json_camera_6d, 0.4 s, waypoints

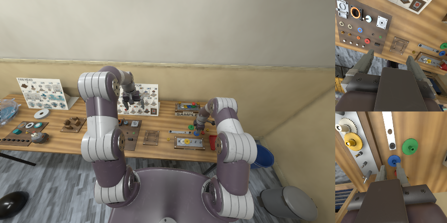R 238 151 900, -1 65 76, 6 -76 64, 30. L -216 -29 750, 0 64 76, 100 -7 6, 94. Base. Camera 861, 0 -64 -77
{"right": {"position": [0.238, 0.151, 0.900], "rotation": [-0.998, -0.048, 0.033, 0.058, -0.762, 0.645], "gripper": 0.030}, "left": {"position": [-0.216, -0.029, 0.750], "rotation": [-0.087, -0.762, 0.642, 0.996, -0.067, 0.055], "gripper": 0.094}, "base": [0.000, 0.000, 0.000]}

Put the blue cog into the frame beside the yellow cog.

{"right": {"position": [0.248, 0.158, 0.922], "rotation": [-0.998, -0.049, 0.030, 0.056, -0.767, 0.639], "gripper": 0.030}, "left": {"position": [-0.217, -0.029, 0.749], "rotation": [-0.087, -0.761, 0.642, 0.996, -0.067, 0.055], "gripper": 0.094}, "base": [0.001, 0.000, 0.001]}
